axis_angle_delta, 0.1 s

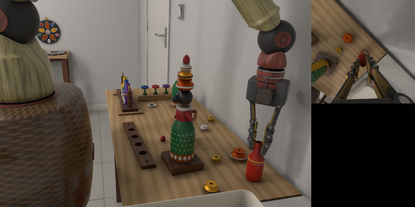R 642 -153 111, -1 0 -100, 72 -69 0, 20. Camera 238 -721 450, 19 92 -34, 98 -20 1

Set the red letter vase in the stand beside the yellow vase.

position: 0.0 0.1 0.8; rotation: 0.05 0.16 0.99 0.5; gripper: 1.0
